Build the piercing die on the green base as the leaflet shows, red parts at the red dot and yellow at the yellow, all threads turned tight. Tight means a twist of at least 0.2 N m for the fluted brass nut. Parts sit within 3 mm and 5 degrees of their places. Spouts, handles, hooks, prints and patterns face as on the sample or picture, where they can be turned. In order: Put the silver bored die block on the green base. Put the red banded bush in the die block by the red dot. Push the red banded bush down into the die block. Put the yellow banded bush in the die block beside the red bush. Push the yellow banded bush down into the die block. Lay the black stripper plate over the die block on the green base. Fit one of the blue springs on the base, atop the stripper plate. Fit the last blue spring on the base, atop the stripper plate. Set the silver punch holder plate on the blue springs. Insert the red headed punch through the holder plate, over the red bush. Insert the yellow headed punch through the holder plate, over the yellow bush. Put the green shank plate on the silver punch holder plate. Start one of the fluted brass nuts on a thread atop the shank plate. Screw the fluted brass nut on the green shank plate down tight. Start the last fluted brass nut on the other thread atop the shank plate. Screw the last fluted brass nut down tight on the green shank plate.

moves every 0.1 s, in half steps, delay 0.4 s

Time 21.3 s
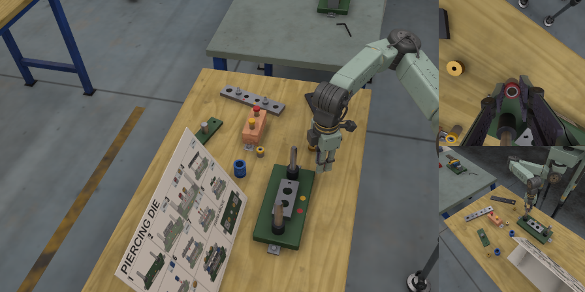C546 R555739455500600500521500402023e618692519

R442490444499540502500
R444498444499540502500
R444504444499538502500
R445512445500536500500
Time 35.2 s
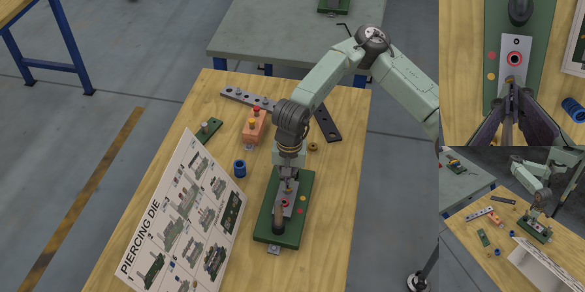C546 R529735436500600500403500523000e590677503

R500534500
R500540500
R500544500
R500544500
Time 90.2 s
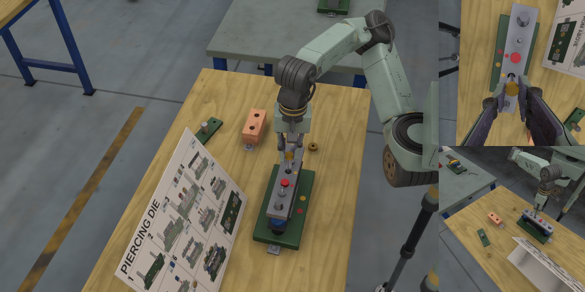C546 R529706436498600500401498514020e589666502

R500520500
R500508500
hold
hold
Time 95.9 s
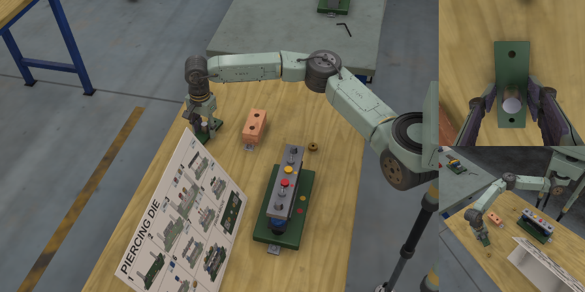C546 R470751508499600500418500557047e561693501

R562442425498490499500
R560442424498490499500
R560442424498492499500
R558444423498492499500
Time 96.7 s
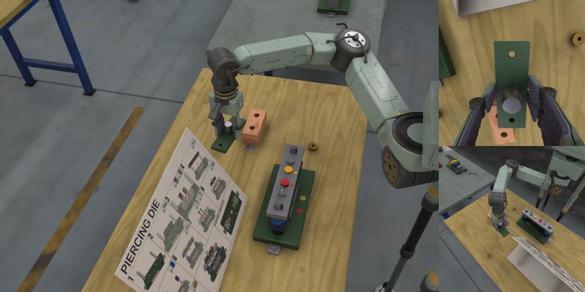C546 R492728481499600500412499548047e579680505

R556450413498490499500
R555452411498492499500
R550456411498492499500
R541464411498492499500
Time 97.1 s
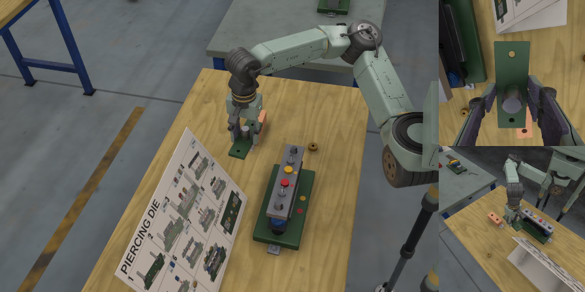C546 R504717465499600500409499542047e584674504

R532476418500492500500
R521490437
R511500459498498499500e474504495
R503500479e479514502
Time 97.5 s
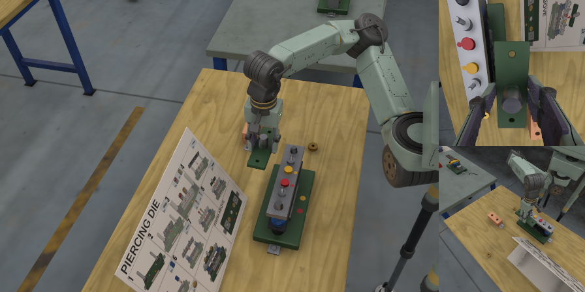C546 R515709447499600499407499536047e585667502

R499498493
hold
hold
R518498495
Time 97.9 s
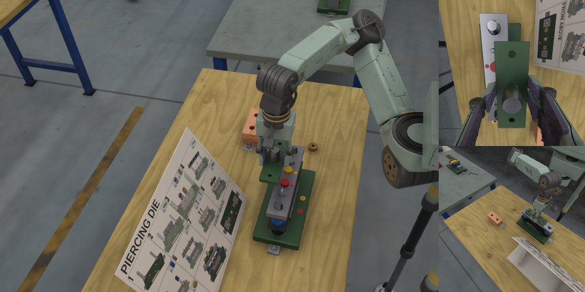C546 R520707434499600500406499533047e581664499

R535502491502498501500
R540510489
R532516492
R517518497
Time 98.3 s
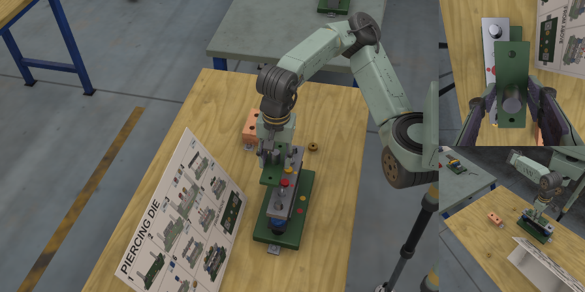C546 R520707433499600499405500533047e579665499

R507514499
R500514500
R500518500
R500518500
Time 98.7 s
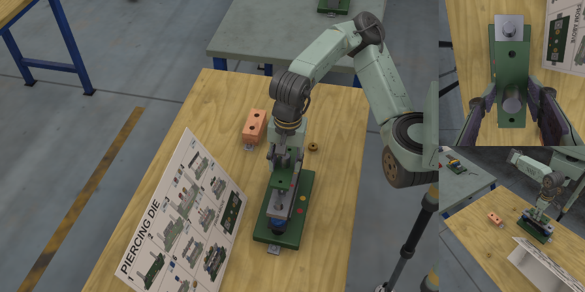C546 R526710431499600500405499532047e583666501

R500514500
R500504500
hold
hold
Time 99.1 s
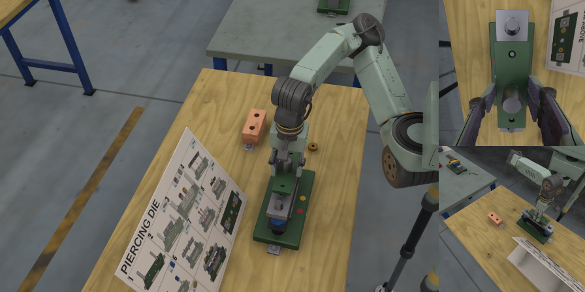C546 R527714431499600500405499532047e583667501

R500502500500500500510
hold
hold
hold
hold
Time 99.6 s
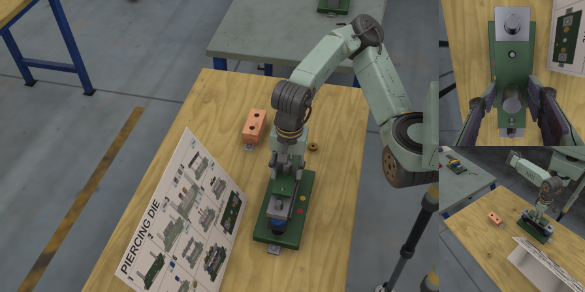C546 R527717431499600500405499532047e583668502

hold
R500492500
R500474500
R500450500
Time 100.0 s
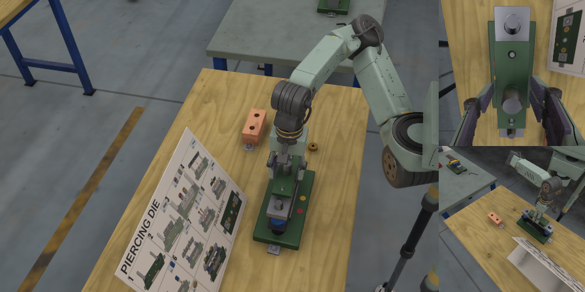C546 R527717431499600500405499532057e583668502

R502426501
R505416509
R512422523
R523446543500500500492
R533474565
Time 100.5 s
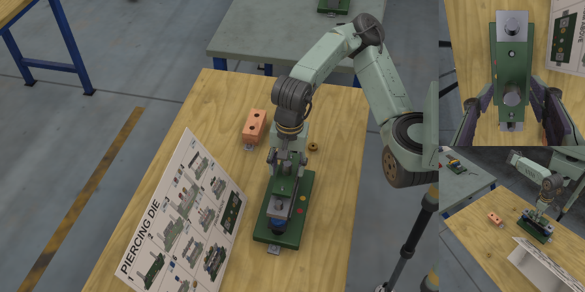C546 R527712431499600500405499532058e583667501

R541506581
R543534585501500498500e590544524
R544556583e609536515
R541564580e617522502
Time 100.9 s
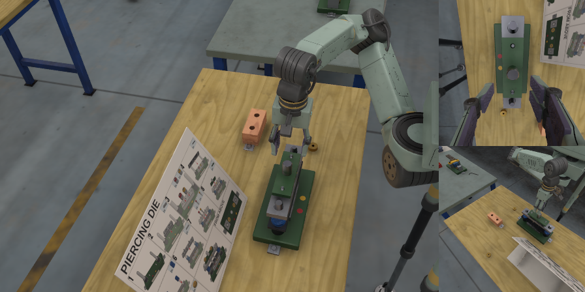C546 R530696435499600500405499532056e587663500

R538568573e611518492
R537572571e602524488
R537578569e595526483
R536580566e585526481
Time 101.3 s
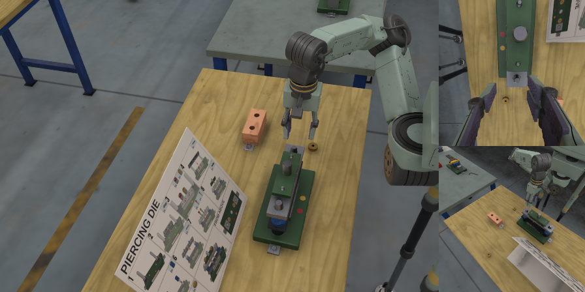C546 R538702452499600499405499532050e605672505

R533580563e570538485
R532582562e559558491
R527584553500498500500e547560492
R522582545e538556493
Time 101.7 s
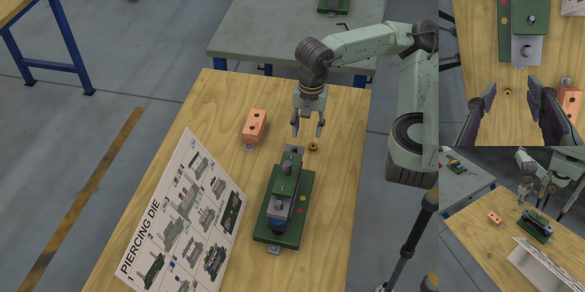C546 R546717467499600499405500532049e627678503

R517570531
R511550520
R505530509
hold
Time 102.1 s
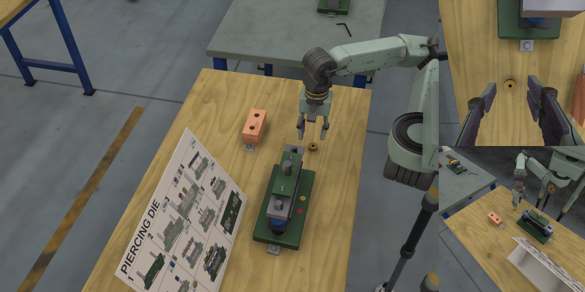C546 R553734480499600499405500531049e640688501

hold
hold
hold
R498514499503500499500
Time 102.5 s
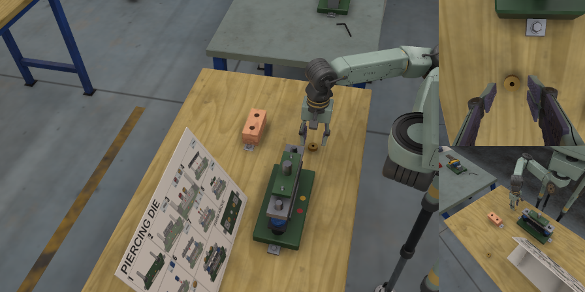C546 R555746485499600499405500531050e644695500

R497528501503500499460
R498532499500500500460
R498524499500500500460
R500512500500500500460
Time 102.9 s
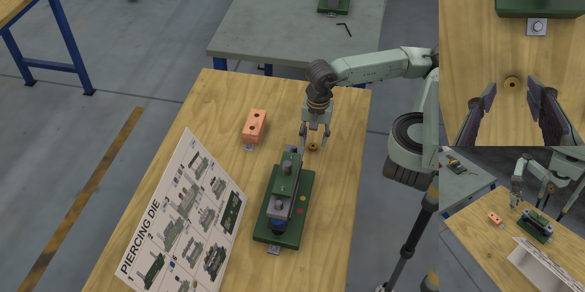C546 R555746485499600500405500531050e644695500

R500504500500500500464
hold
hold
hold
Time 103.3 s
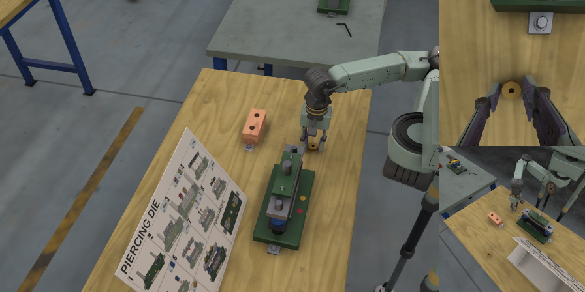C546 R555752484500600500405500531032e644698500

hold
R500482500500498500500
R499462497500492500500
R496440494500470500500
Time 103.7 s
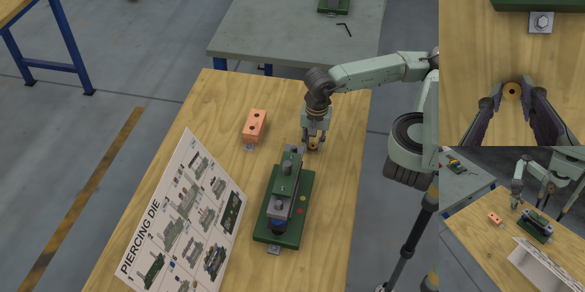C546 R555752484500600500405500531028e644698500

R492428488500446500500e482472505
R487424481500428500500e479446502
R485428474500422500500e476442500
R481430468500418500500e472438499
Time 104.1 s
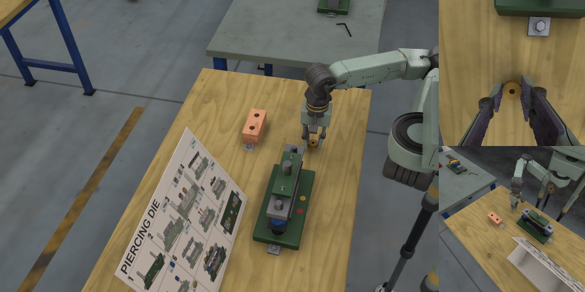C546 R555747484500600500404500527028e643696500

R479434462500418500500e463458505
R476440461500420500500e459464508
R474442456498418499500e454460506
R471446452498418499500e443468510
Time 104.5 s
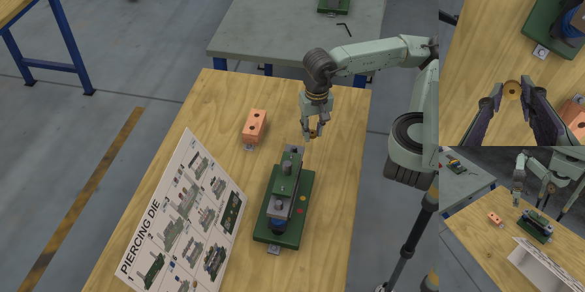C546 R552731480499600501403500476028e640687500

R469450447500418500500e431486518
R467456446500418500500e420498522
R466460443500420500500e412502520
R465464441498420499500e408502516
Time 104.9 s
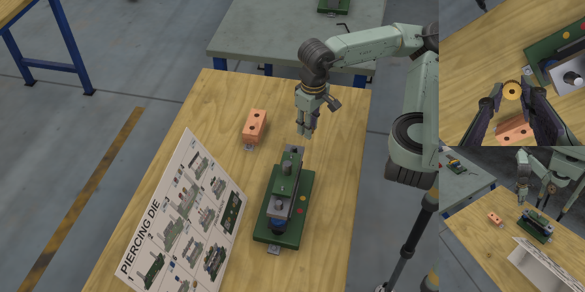C546 R547719471500600500433500426028e632678501

R466472439500420500500e404502510
R464482438500422500500e403504507
R467492442500430500500e410506502
R473504453498450499500
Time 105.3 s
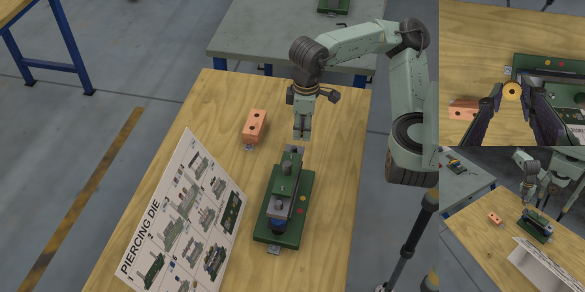C546 R540709459499600500485500401028e615676505

R481512470499472502500
R491510485
hold
hold
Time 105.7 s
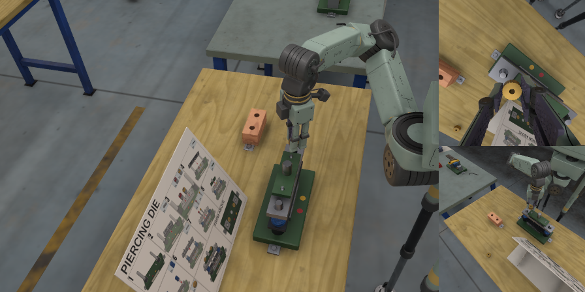C546 R533706447500600500537500407028e596676507

hold
R500508500501500498500
R501516498
R501518498
